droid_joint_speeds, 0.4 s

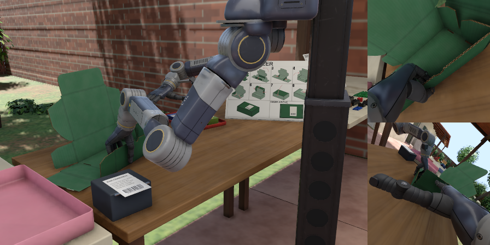R joints 62 71 -95 69 131 -64 -86, 513 -235 872, 8 30 -95, 25 92 31, 96, tips 123 4 33, 27 145 95, 4 154 102, -17 142 101, -38 122 87. L joints 31 42 -73 88 29 -77 33, 499 72 797, -22 -1 -98, -95 22 21, 0, tips 18 -38 123, 24 -51 124, 5 -51 123, -12 -49 120, -27 -53 110. Torso joints 566. Base. Camera -80 1062 1255, 34 -90 -28, -94 -34 -3

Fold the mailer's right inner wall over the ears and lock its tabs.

[-0.24, -0.04, 0.02, 0.02, -0.08, 0.12, 0.13, 0.00, 0.000, 0.000, 0.000, 0.001, -0.005, 0.006, 0.000, 0.000, 0.000, 0.000, 0.000, 0.000, 0.000, 0.000, 0.000, 0.00, 0.00, 0.00, 0.00, 0.00, 0.00, 0.00, 1.00, 0.000, 0.000, 0.000, 0.000, 0.000, 0.000, 0.000, 0.000, 0.000, 0.000, 0.000, 0.000, 0.000, 0.000, 0.000, 0.001, 0.000, 0.000, 0.000]
